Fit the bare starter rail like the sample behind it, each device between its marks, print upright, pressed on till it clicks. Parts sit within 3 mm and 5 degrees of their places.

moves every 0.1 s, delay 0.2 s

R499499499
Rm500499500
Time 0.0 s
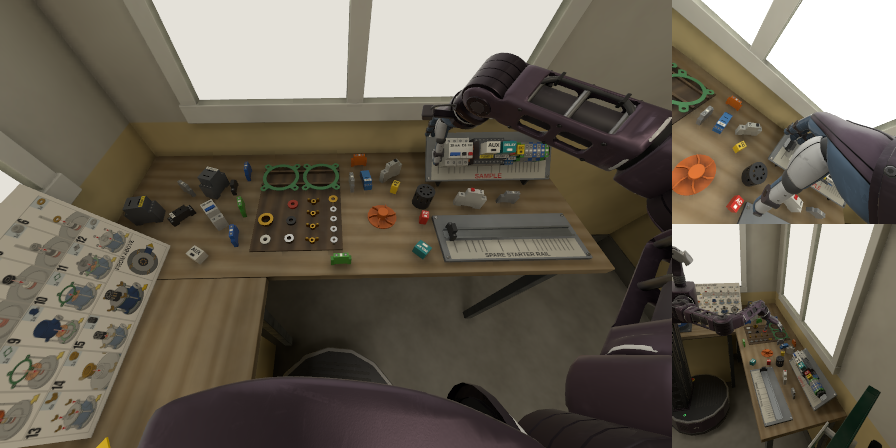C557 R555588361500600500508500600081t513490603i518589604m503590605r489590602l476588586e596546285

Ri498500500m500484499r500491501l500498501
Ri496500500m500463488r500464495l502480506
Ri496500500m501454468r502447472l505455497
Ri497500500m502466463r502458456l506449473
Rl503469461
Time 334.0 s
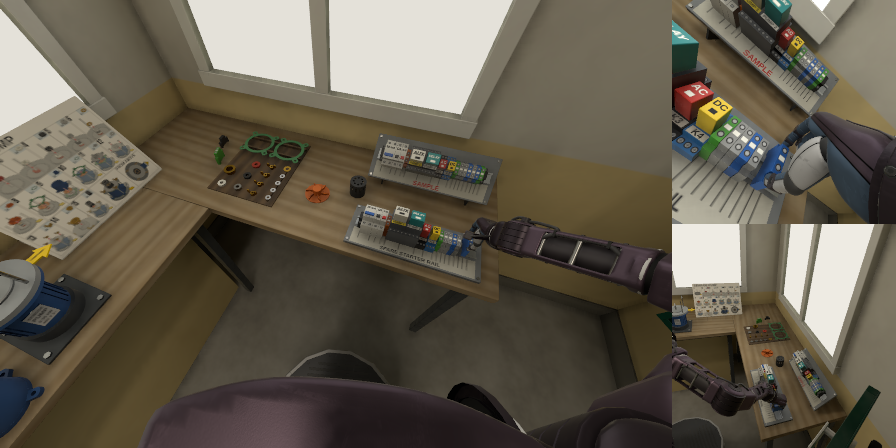C557 R595649335496600502535500594023t513514604i513561605m506537553r492536547l482535543e610564263

R493503502
R495505501500499500500
R497506500
R499506500
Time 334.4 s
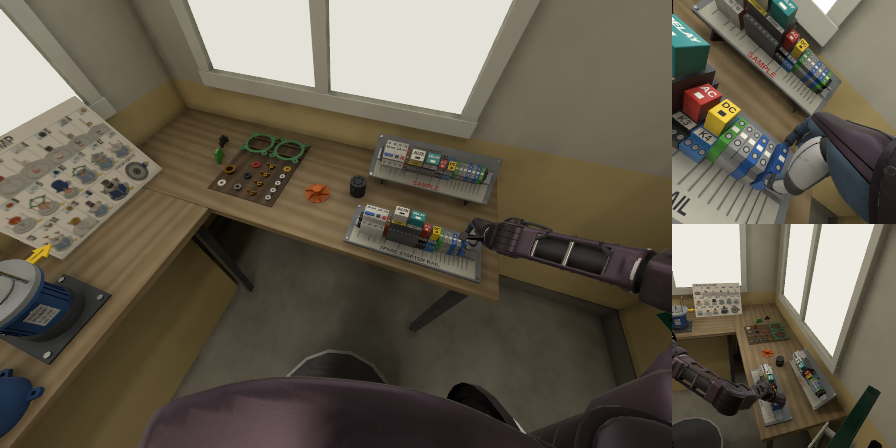C557 R593650335497600502534499594023t513514604i513561605m506537553r492536547l482535543e609565264

R499505500
hold
R499502499
hold
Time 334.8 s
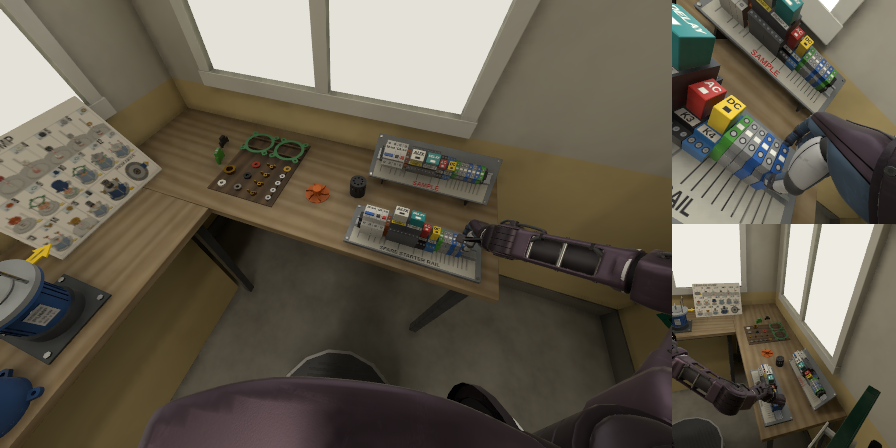C557 R592653336497600502534499594023t513513604i513561605m506537553r492536547l482535543e609566265

hold
R499504499
R499506499
R499509499
R500512499
R500514499
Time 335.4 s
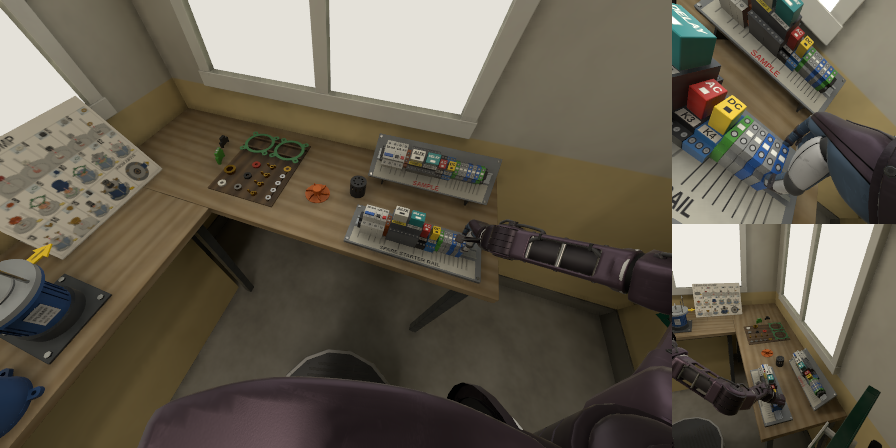C557 R593653336497600503534498594023t512513604i513560605m506537553r492536547l482535543e609567266

R500515499
hold
hold
R500510499
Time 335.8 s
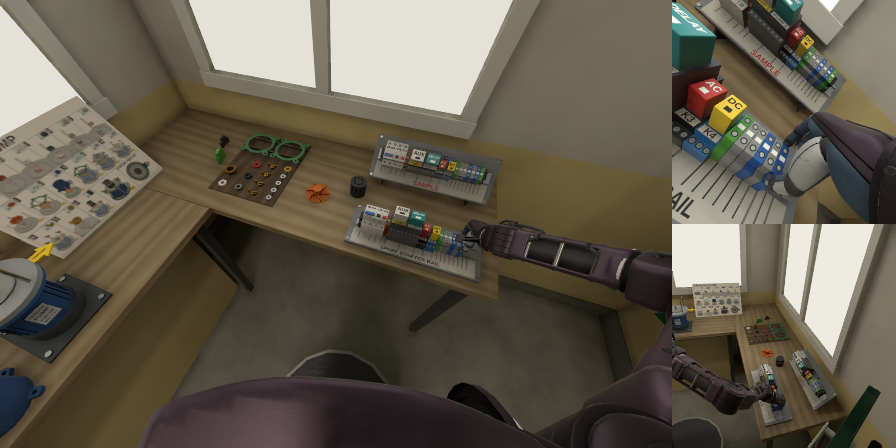C557 R593653337496600503534499594023t512513604i512560605m506537553r492536547l482535543e609567267

R500506499
R500502499
R499500499
R499498499
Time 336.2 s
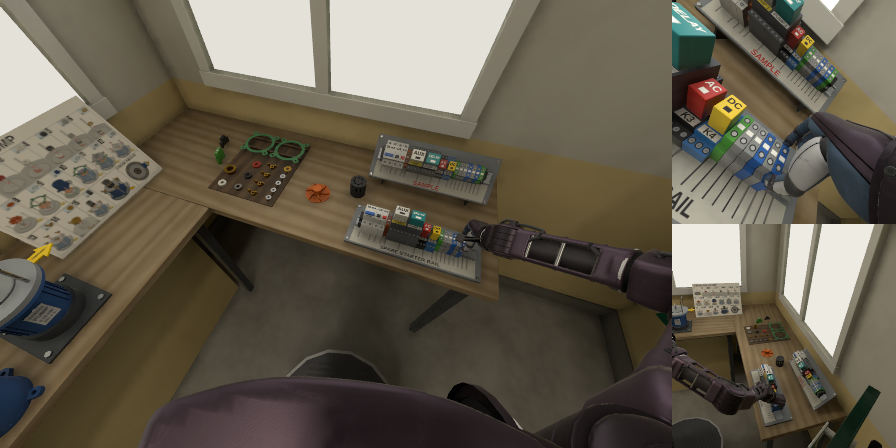C557 R593653336496600502534499594023t512513604i513560605m506537553r492536547l482535543e609567266

R499497499
hold
hold
R499499499t500508499i501492499
Rt500500499i500499500
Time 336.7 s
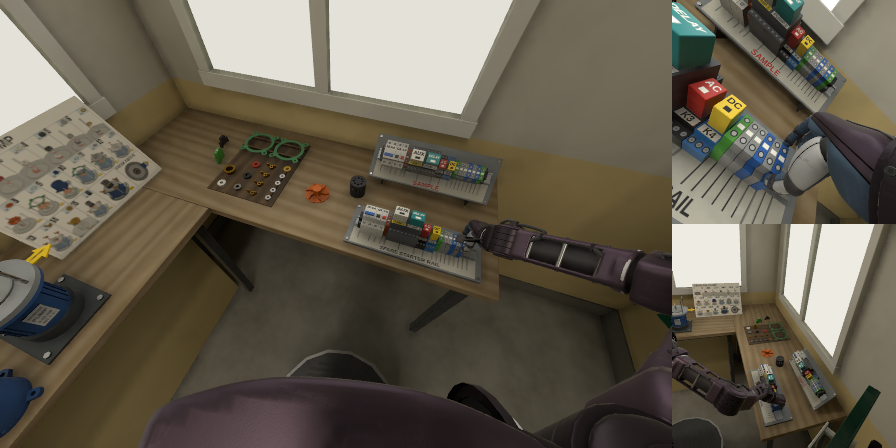C557 R592653335497600502534499594023t513513604i513561605m506537553r492536547l482535543e609567265

R499499500t500498500i500502500
R499497500t500496500i500504500
R499491499t500490500i500512500m500499502r500500501l500500501
R499482499t500487500i500515500m500500505r500497503l500499503
R499473499t500492500m500499506r500498505l500499502e506483494
R500467500m500500505r500499503l501499504
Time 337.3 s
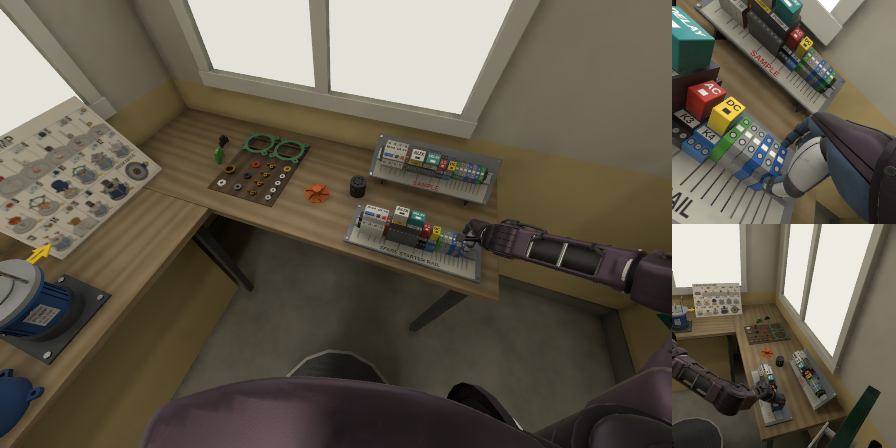C557 R593652336497600502534499594031t513508604i513567606m506537553r492536547l482535543e609566264

R499464500m500500504r500500502l500500503
R499465499t500501500r500501503
R499470499m499500502
R499478500r500500502l500500501
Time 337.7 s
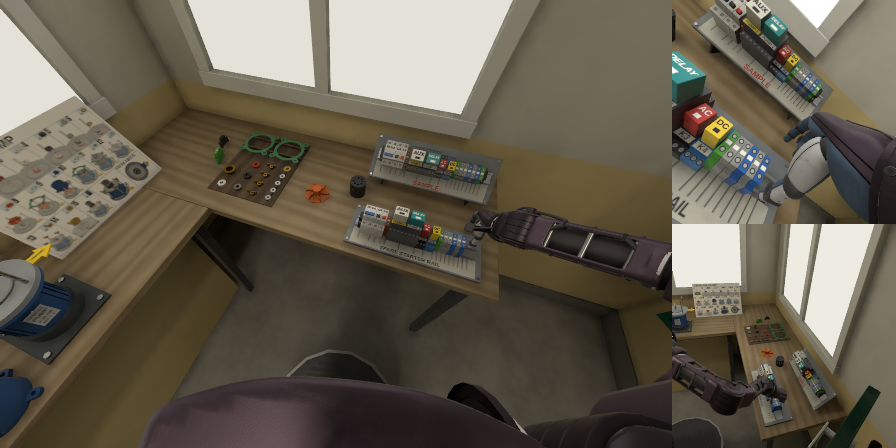C557 R593640336497600502534499594045t513500604i513578605m506537560r492534551l482533547e611559261

R499488500m500500501r500499502l501499502
hold
hold
hold
